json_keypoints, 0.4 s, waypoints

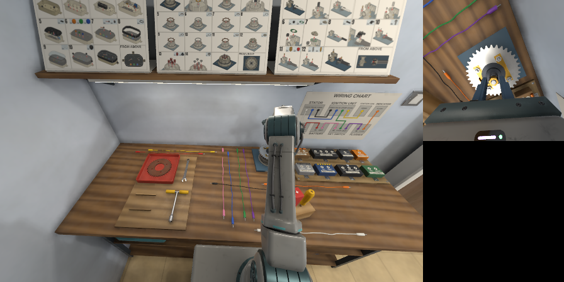R 692 -195 133, 0 -1 -100, 91 -41 0, 27. Base. Head 2 41. Camera 8 154 761, 75 3 -66, 4 -100 0
{"arm": {"points": [691.9, -194.1, 253.3, 670.0, -185.2, 133.3, 713.0, -204.4, 133.3]}, "base": [0.0, 0.0, 0.000], "head": [0.040, 0.719]}

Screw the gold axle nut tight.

{"arm": {"points": [692.6, -193.3, 253.6, 670.9, -205.3, 133.8, 712.6, -183.4, 133.4]}}
